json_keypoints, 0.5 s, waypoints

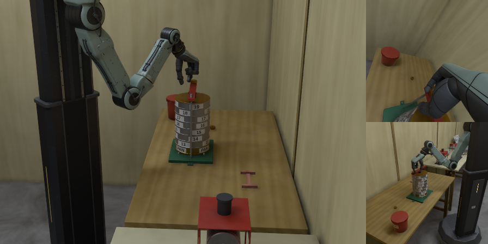R 18 558 336, 0 0 -100, -9 100 0, 18, tips 20 28 149, 21 77 149, 8 52 90, -13 48 80. Base. Camera 1756 -973 985, -71 61 -35, 66 75 0
{"arm": {"points": [17.2, 558.2, 455.6, 19.4, 539.3, 335.7, 15.8, 576.7, 335.6], "thumb": [19.5, 28.0, 148.8], "index": [21.0, 77.3, 148.9], "middle": [8.2, 52.3, 89.8], "ring": [-13.3, 48.4, 79.7]}, "base": [0.0, 0.0, 0.000]}

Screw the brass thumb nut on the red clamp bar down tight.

{"arm": {"points": [30.1, 575.9, 454.9, 31.8, 552.4, 335.0, 27.6, 597.9, 334.7], "thumb": [19.2, 27.1, 148.8], "index": [17.7, 93.6, 150.2], "middle": [8.1, 52.3, 89.9], "ring": [-13.2, 48.8, 79.6]}, "base": [-0.2, 0.0, 0.001]}
